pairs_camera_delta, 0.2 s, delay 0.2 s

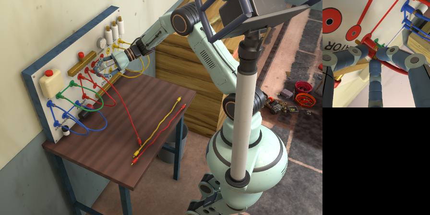R -288 -161 1432, -86 50 -12, 49 73 -47, 11, tips 0 -21 147, 9 3 145, -9 3 145. Base. Camera 1948, 1 -72 -70

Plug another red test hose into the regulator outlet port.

position x=-7 y=+2 z=+4 rotation rx=-0.5 ry=+0.6 rz=-1.3 grip=-11 thumb thumb_x=+0 thumb_y=+0 thumb_z=+0 index index_x=-4 index_y=-1 index_z=-2 middle middle_x=+4 middle_y=-1 middle_z=-2 | base forward=+0 left=+0 turn_left=+0.0
